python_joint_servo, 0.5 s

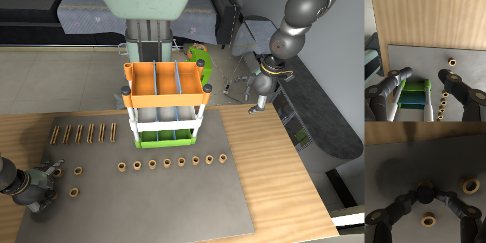R joints 86 34 -124 65 -58 13 -55, 590 -345 800, -6 0 -100, -100 0 6, 21, tips 0 -20 145, 23 102 129, 0 19 147, -23 103 129. L joints 124 66 -131 128 -75 4 -32, 401 337 987, 0 0 -100, 100 -1 0, 38, tips 0 29 145, 23 -103 129, 0 -27 147, -23 -102 129. Torso joints 783. Base. Camera 778 10 1458, -55 14 -82, 12 99 9
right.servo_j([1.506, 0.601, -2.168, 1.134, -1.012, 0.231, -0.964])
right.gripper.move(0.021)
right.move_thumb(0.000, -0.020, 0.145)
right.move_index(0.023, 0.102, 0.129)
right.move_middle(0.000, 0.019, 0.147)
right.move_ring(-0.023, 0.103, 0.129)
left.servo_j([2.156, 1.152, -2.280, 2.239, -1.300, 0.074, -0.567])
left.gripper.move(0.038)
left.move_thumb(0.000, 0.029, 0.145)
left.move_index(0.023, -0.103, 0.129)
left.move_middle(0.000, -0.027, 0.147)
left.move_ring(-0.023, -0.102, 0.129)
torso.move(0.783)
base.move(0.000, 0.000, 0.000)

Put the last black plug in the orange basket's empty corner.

right.servo_j([1.580, 0.647, -2.148, 1.234, -1.074, 0.216, -0.938])
right.gripper.move(0.004)
right.move_thumb(0.000, -0.010, 0.141)
right.move_index(0.023, 0.092, 0.138)
right.move_middle(0.000, 0.002, 0.140)
right.move_ring(-0.023, 0.092, 0.138)
left.servo_j([2.157, 1.153, -2.281, 2.240, -1.301, 0.074, -0.567])
left.move_index(0.023, -0.102, 0.129)
